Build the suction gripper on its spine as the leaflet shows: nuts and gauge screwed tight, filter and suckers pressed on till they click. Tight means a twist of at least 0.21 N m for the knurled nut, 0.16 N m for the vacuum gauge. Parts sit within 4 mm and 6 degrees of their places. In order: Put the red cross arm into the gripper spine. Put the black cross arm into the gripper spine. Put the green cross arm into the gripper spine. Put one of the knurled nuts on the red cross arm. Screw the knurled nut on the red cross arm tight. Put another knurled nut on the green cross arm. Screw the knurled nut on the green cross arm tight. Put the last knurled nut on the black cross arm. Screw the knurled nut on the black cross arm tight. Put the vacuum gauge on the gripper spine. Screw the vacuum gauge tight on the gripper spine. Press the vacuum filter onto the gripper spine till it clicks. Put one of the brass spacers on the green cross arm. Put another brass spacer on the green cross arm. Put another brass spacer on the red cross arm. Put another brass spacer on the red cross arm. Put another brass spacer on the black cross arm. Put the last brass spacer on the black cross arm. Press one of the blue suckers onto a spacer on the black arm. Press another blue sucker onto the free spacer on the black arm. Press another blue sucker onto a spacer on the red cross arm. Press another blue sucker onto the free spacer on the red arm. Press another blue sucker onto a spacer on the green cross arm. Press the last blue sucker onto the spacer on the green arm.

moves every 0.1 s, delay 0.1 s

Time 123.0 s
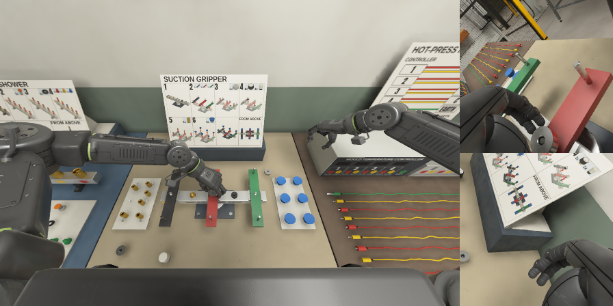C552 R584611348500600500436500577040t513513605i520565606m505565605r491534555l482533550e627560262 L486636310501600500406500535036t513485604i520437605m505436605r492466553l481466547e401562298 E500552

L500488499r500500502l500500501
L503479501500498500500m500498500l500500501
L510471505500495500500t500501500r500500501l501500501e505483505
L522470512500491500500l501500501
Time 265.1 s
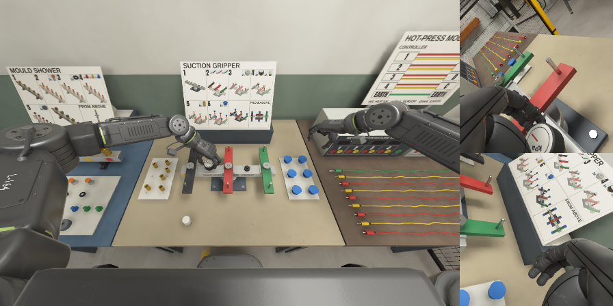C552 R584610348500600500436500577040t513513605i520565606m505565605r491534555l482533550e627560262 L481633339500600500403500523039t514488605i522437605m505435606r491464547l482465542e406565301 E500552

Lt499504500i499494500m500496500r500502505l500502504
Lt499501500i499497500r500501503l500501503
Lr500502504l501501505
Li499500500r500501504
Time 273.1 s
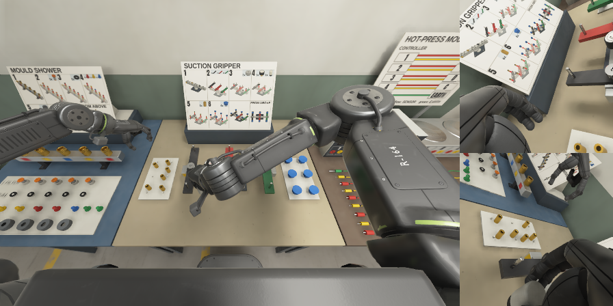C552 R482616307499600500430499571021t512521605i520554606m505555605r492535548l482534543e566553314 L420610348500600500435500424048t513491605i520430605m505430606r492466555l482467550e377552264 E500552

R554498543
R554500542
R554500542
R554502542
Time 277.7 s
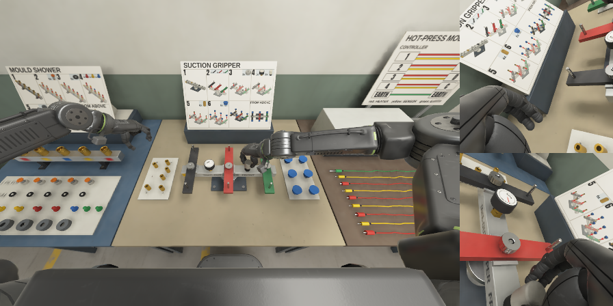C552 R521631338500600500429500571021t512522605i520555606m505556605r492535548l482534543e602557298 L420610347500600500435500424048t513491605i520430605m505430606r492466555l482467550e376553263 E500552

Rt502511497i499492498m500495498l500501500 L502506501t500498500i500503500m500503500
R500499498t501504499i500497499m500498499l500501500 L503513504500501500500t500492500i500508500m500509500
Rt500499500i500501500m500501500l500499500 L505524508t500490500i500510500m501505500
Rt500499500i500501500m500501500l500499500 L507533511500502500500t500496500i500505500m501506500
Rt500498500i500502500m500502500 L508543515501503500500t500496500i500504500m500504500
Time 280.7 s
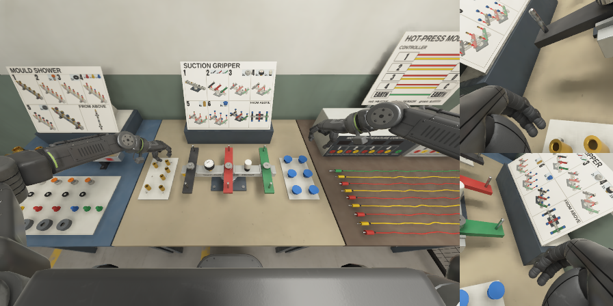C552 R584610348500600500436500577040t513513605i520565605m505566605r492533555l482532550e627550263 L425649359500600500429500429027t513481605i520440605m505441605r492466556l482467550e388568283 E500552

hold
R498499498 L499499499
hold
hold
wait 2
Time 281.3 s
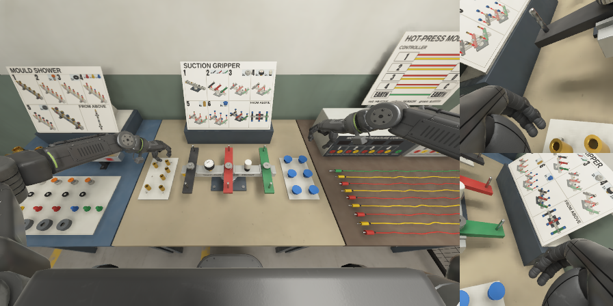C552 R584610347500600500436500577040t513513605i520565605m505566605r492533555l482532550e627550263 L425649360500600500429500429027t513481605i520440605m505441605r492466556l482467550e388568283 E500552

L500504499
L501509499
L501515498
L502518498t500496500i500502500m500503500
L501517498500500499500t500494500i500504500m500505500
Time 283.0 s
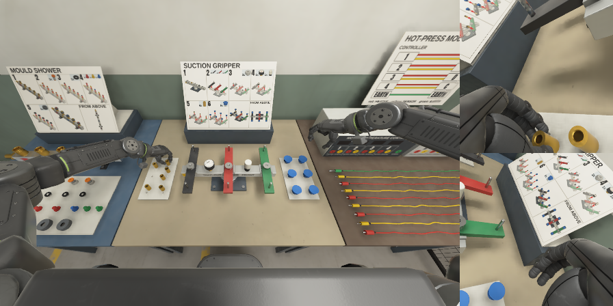C552 R584610347500600500436500577040t513513605i520565605m505566605r492533555l482532550e627550263 L426657359500600500429500430011t513472604i520448606m505449606r492466554l482467548e390573284 E500552

L500488500r500500498l500500498
L500476499
R500499499 L500465499r500500498l500500498e492478497
L501454499
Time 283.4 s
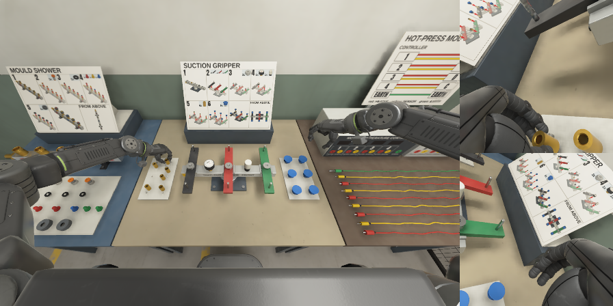C552 R584610347500600500436500577040t513513605i520565605m505566605r492533555l482532550e627550263 L426654359500600500429500430011t513472604i520448605m505449606r492466551l482467546e389571284 E500552

L502444499t501488496r500500498l500499498
L508438499t501487496i499506498m500508497r500499498
L518437499t501485496i499507498
L532444499t501485495l500499499e500472504
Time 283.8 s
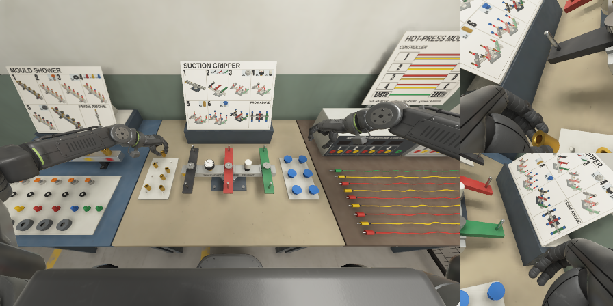C552 R584609347500600500436500577040t513513605i520565605m505566605r492533555l482532550e627550263 L426637359500600500429500430011t513472604i520448605m505449606r492466549l482466544e385562281 E500552

L547454500m500509496r500499499
L558467501
L565479501m499509496
L567488500
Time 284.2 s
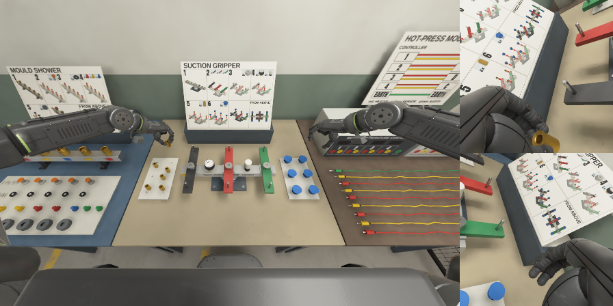C552 R584609348500600500436500577040t513513605i520565605m505566605r492533555l482532550e627550263 L440621360500600500429500429010t513472605i520448605m506449606r492465548l482465543e387553284 E500552

L568493499e531489534
L569494499e536487535
L569495500e540488535
L569495500e541495533
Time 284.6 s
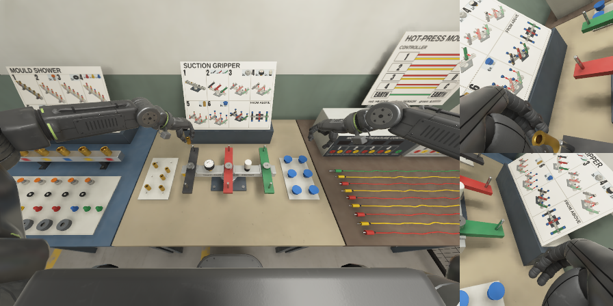C552 R584609347500600500436500577040t513513605i520565605m505566605r492533555l482532550e627550263 L462618360500600500429500430010t513472605i520448605m505450606r492465548l482465543e396549294 E500552

L569495500e545496532
L568495500
L568496500
L568496499
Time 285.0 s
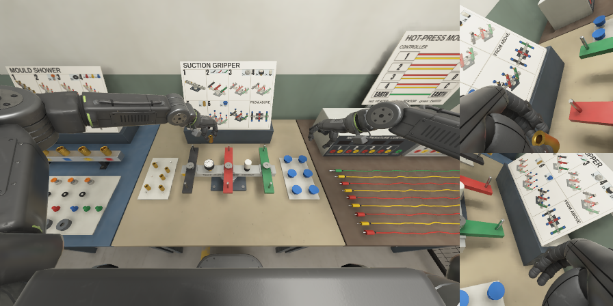C552 R584609347500600500436500577040t513513605i520565605m505566605r492533555l482532550e627550263 L485616360500600499429499430010t513472605i520448605m505450606r492465548l482465543e410547304 E500552

L568496500e555501522
L568496500
L568496500
L567497500
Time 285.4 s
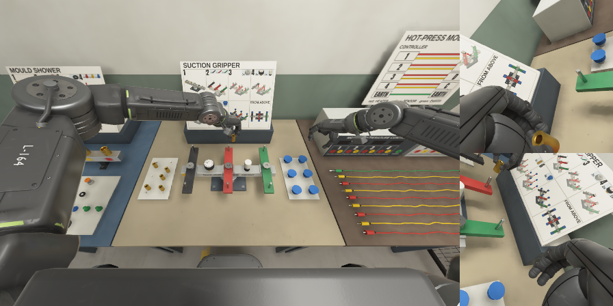C552 R584609347500600500436500577040t513513605i520565605m505566605r492533555l482532550e627550263 L508615361500600499429499430010t513472605i520448605m505450606r492465548l482465543e428547312 E500552

L566500500501500500500e563508508
L560504500
L551510500
L537515499
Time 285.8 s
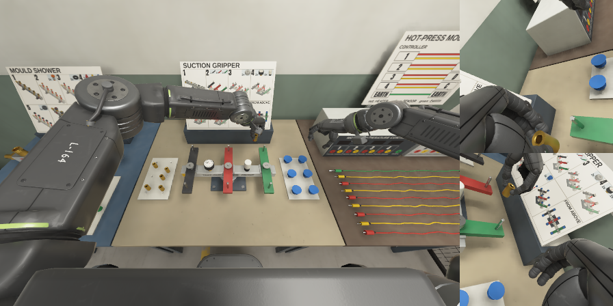C552 R584610347500600500436500577040t513513605i520565605m505566605r492533555l482532550e626550263 L530616361499600499429499430010t513472605i520448605m505450606r492465548l482465543e448550315 E500552

L521518499e523523498
L508516500e511523499
hold
hold
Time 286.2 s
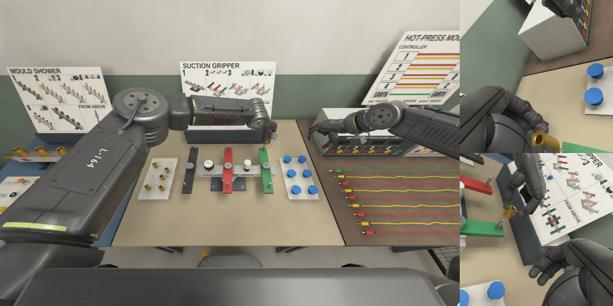C552 R583610347500600500436500577040t513513605i520565605m505566605r492533555l482532550e626550263 L540621361499600500429499430010t513472605i520448605m505450606r492465548l482465543e457556315 E500552

hold
L499499498t499490497i499506498m500506497r499499499
hold
hold
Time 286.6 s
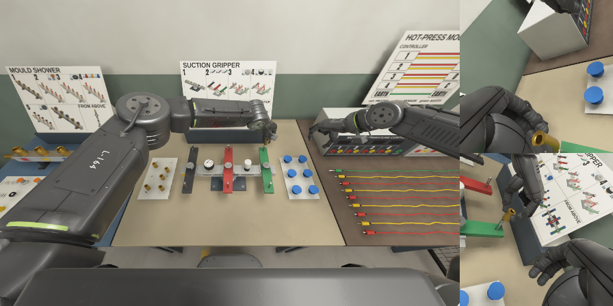C552 R584609347500600500436500577040t513513605i520565605m505566605r492533555l482532550e626550263 L540622361500600500429500430010t513472605i520448605m505450606r492465547l482465543e457557315 E500552

L497500498i499505498
L496501498501500499500
L496503498
L497505498
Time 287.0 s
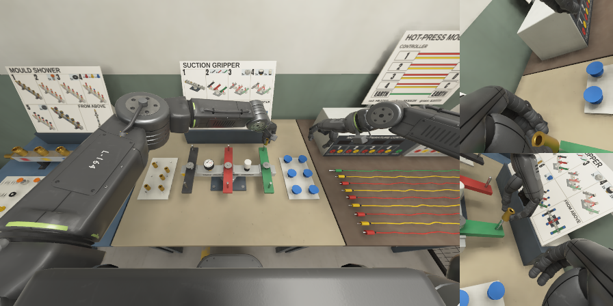C552 R584609347500600500436500577040t513513605i520565605m505566605r492533555l482532550e626550263 L540622361500600500429500430011t512472605i520449605m505449606r491464547l482465543e457557315 E500552

L498506498
L499507498
L499507499
L499507499t501489497
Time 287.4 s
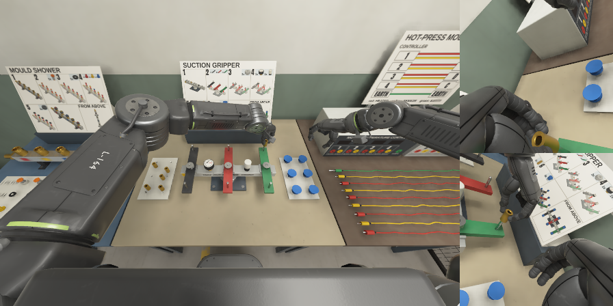C552 R584609347500600500436500577040t513513605i520565605m505566605r492533555l482532550e626550263 L540624361500600501429501430011t512472605i520449605m505449606r491464547l482465543e456559315 E500552

L499506499
L499506498
L499506498
L499506498
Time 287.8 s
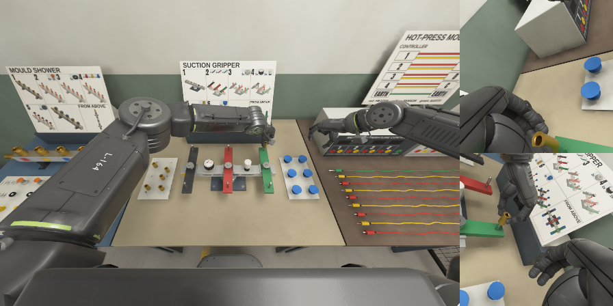C552 R584609347500600500436500577040t513513605i520565605m505566605r492533555l482532550e626550263 L540626361500600501429501430011t512473605i520449605m505449605r491464547l482465543e457560315 E500552

L499506499
L499506499
L499506499e501511498
L499506498t502488496m500506498e500513498
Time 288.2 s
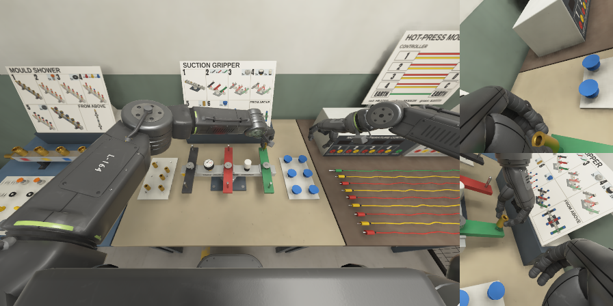C552 R584609347500600500436500577040t513513605i520565605m505566605r492533555l482532550e626550263 L540629361500600501429501430011t512473605i520449605m505450605r491464547l482465543e457562314 E500552

L498506498
L499507499
L499506499
L499506499
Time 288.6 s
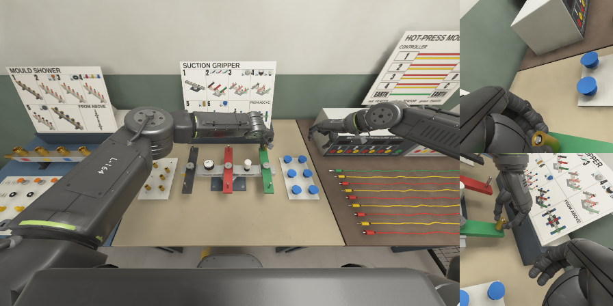C552 R584609347500600500436500577040t513513605i520565605m505566605r492533555l482532550e626550263 L540632361500600501429501430011t513472605i520448605m505449606r491464547l482465543e457565314 E500552

L499506498
L499506498e501509498
L499504499
hold
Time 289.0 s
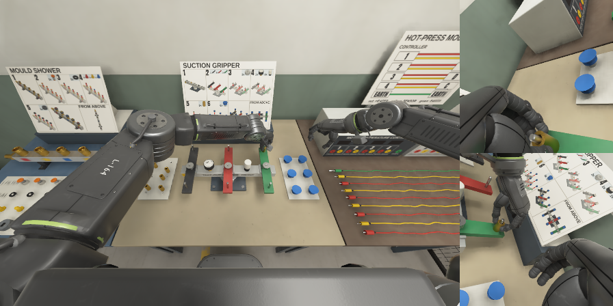C552 R584609347500600500436500577040t513513605i520565605m505566605r492533555l482532550e626550263 L540634361500600501429501430011t513472605i520448605m505449606r491464547l482465543e457567314 E500552

L499502499t501487496i499506498m500507497
Lt501485495i499507498m500508497
L499499499t501484495
hold
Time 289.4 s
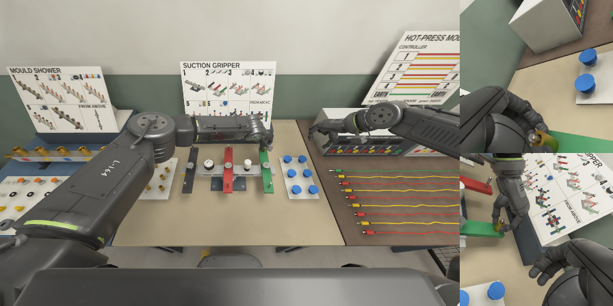C552 R584609348500600500436500577040t513513605i520565605m505566605r492533555l482532550e626550263 L540634361501600501429501430010t513472605i520449605m505450606r491464547l482465543e458568314 E500552

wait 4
Lt501487496i499506498m500506497
Lt500495499i499502500m500503499
Lt500501500i500499500m500499500
Lt500501500i500499500m500499500
Lt500502500i500498500m500498500
L499498498t500499500i500501500m500501500
L499491498t500502500i500498500m500498500
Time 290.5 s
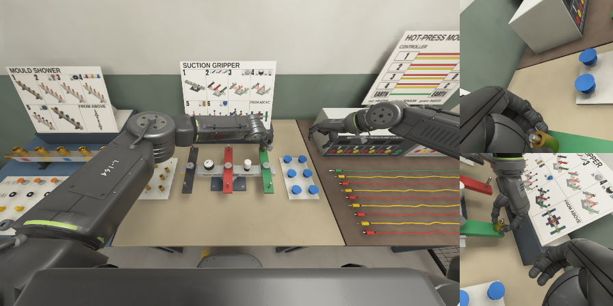C552 R584609347500600500436500577040t513513605i520565605m505566605r492533555l482532550e626550263 L540634361500600501429501430015t513475605i520447605m506448606r491464547l482465543e457568314 E500552

L497482498t500507500i500492500m500492500r500500501l500501502
L491473496t500507499m500491499r500502505l500501503
L482468494t500504499i500496500m500495499r500501504l501502503
L465471488l501501504
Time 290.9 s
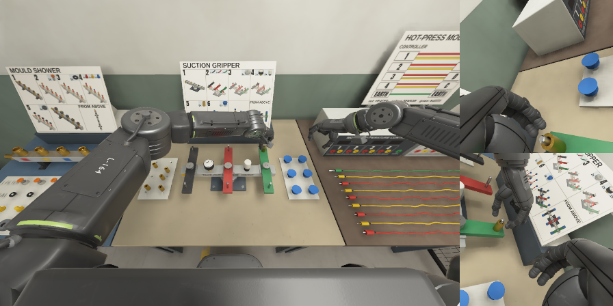C552 R584609347499600500436500577040t513513605i520565605m505566605r492533555l482532550e626550263 L538628360500600501429501430028t513480605i520440605m506440605r491465550l481466545e455566314 E500552

L449479484r501502503e446482500
L437489479r501502503l500500503e436487495
L432496478e434490490
L430501477e433494484
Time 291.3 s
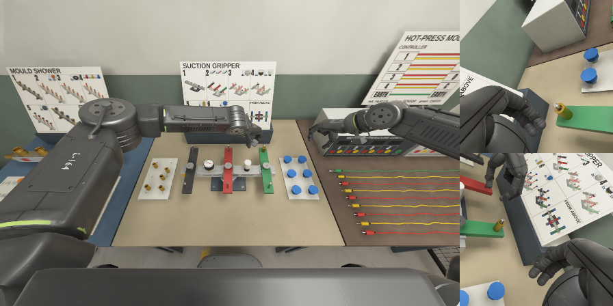C552 R584610347499600500436500577040t513513605i520565605m505566605r492533555l482532550e626550263 L523622356501600502429502430028t513481604i520441605m506440605r492467554l482467549e439560314 E500552

L430503477r500499501e437496480
L430503476r499499501e438494475
L430504476e440497470
L430503476e443495466
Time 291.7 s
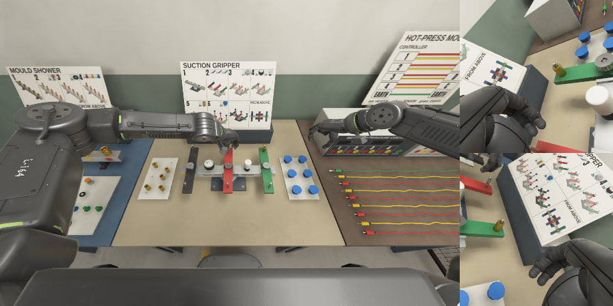C552 R584609347499600500436500577040t513513605i520565605m505566605r492533555l482532550e627550263 L500622349501600502429502430028t513481604i520441605m506440605r492467555l482467550e417558308 E500552

L430503477r500500501e445496461
L430503477
L431504477498500501500
L431504477
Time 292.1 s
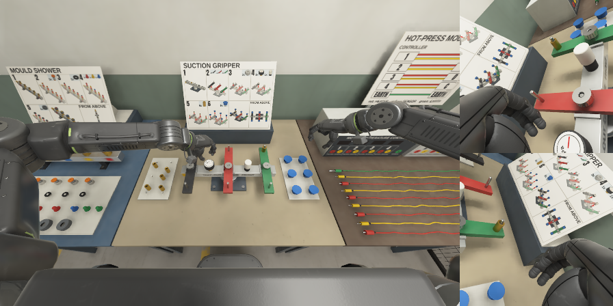C552 R584610347499600500436500577040t513513605i520565605m505566605r492533555l482532550e627550263 L477623342501600502429502430028t513481604i520441605m506440605r491467556l482467550e398557296 E500552

L431504477
L431504477
L431506477
L432511478
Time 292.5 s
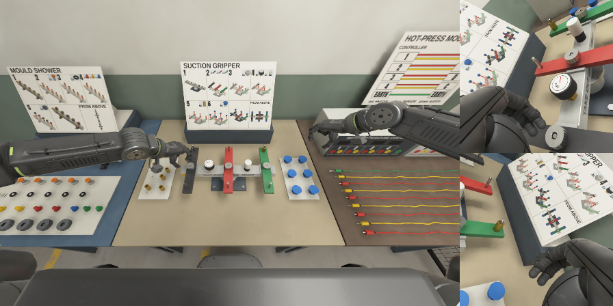C552 R584610348499600500436500577040t513513605i520565605m505566605r492533555l482532550e627550263 L455625335500600501429501429028t513481604i520441605m506440605r491467556l482467550e383556278 E500552

L434518479
L441530481
L451541484
L466547488
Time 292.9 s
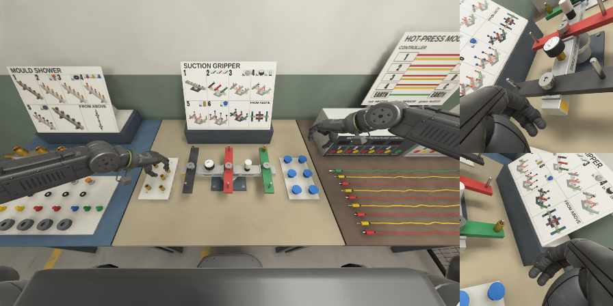C552 R584609348500600500436500577040t513513605i520565605m505566605r492533555l482532550e627550264 L434632328501600500429501430028t513481604i520441605m506440605r491467556l482467550e375557260 E500552

L480546493e502506508
L491538496e504505514
L496528498e504505513
L499517498e503506508
